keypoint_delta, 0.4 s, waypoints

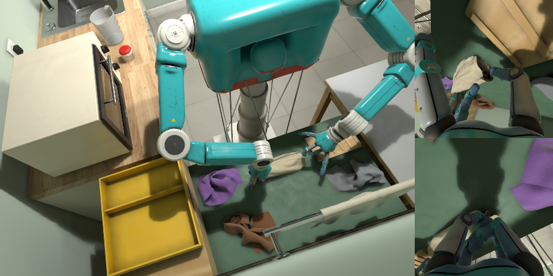R 75 975 332, 1 100 0, -36 0 93, 0, tips 0 -1 118, -17 0 78, 0 11 124, 11 0 101. L 283 972 411, -53 84 -14, 81 54 22, 32, tips 0 24 123, 94 0 110, 0 -21 122, -95 0 110. Base. Camera 1773, -12 88 46, 99 14 0

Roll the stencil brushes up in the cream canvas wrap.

R500500500t500504497i500500501m500490495r503500497 L501508502498501503489488491t500503501i502500498m500494502r498500499 B500500500
